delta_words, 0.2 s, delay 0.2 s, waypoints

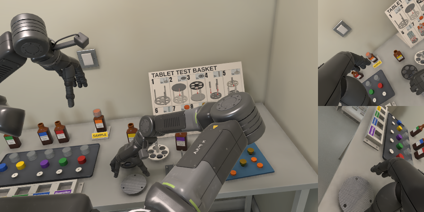R -175 656 648, 0 100 0, -99 0 12, 96, tips 15 -12 123, 21 103 125, 4 106 125, -13 107 122, -28 104 102. L -271 314 642, 0 100 0, -2 0 -100, 96, tips 15 12 123, 21 -106 124, 4 -106 125, -13 -107 122, -28 -104 102. Base. Camera 721, -6 51 86, 99 11 0

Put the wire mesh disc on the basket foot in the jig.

R down 38t500500500i500503499m500500500r500500500l500500500 L near 1 tipaway 0 B500500500
